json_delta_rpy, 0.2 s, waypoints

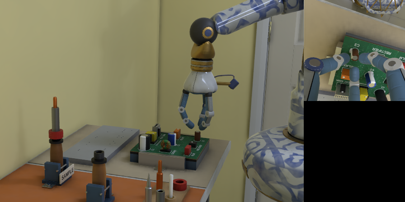R 306 -255 77, 1 3 -100, 49 87 3, 19, tips 0 -18 146, 15 9 146, -16 9 146. Base. Camera 419 1029 455, 1 -97 -24, -100 -2 2

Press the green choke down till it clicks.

{"arm": {"position": {"x": 1.0, "y": 0.9, "z": 0.6}, "grip": 0.13, "thumb": {"thumb_x": 0.0, "thumb_y": 1.1, "thumb_z": 0.3}, "index": {"index_x": -0.2, "index_y": -0.5, "index_z": 0.5}, "middle": {"middle_x": 1.5, "middle_y": -0.7, "middle_z": 0.1}}, "base": {"forward": 0.1, "left": 0.0, "turn_left": 0.0}}
